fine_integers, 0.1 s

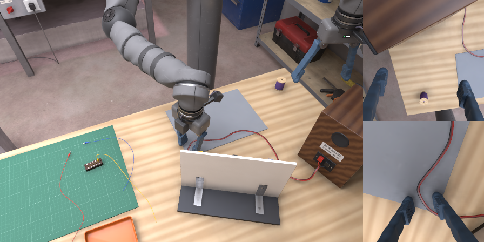R 633 -98 19, -4 -2 -100, 70 71 -4, 34. L 540 269 193, 0 0 -100, 0 -100 0, 124. Camera 1111 -128 710, -64 1 -77, 4 100 -2
63320,-9777,1920,-11822,-28727,487,3351,54034,26930,19311,31413,11,12,12400

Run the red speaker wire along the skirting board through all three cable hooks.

62684,-10920,1769,-11876,-28658,557,3381,54050,26936,19297,31413,12,8,12400
